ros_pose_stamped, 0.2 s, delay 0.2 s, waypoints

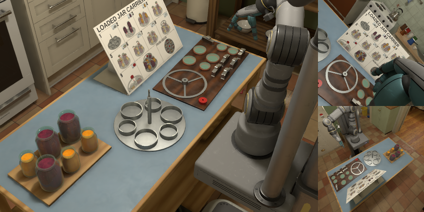R 252 -223 1121, 0 0 -100, 100 0 0, 69, tips 13 -10 103, 15 89 104, 4 53 93. Base. Camera -153 833 1816, 42 -59 -69, -81 -58 0
pose: {position: {x: 0.2519, y: -0.2226, z: 1.1212}, orientation: {x: 0.707, y: 0.707, z: 0.000, w: 0.001}}
gripper: {position: 0.0686}
thumb: {thumb_x: 0.0126, thumb_y: -0.0104, thumb_z: 0.1033}
index: {index_x: 0.0145, index_y: 0.0890, index_z: 0.1040}
middle: {middle_x: 0.0036, middle_y: 0.0528, middle_z: 0.0930}
base: {forward: 0.0000, left: 0.0000, turn_left: 0.000}

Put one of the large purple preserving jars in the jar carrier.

pose: {position: {x: 0.2521, y: -0.2223, z: 1.1212}, orientation: {x: 0.707, y: 0.707, z: 0.000, w: 0.000}}
gripper: {position: 0.0606}
thumb: {thumb_x: 0.0126, thumb_y: -0.0103, thumb_z: 0.1033}
index: {index_x: 0.0138, index_y: 0.0890, index_z: 0.1043}
middle: {middle_x: 0.0048, middle_y: 0.0354, middle_z: 0.0634}
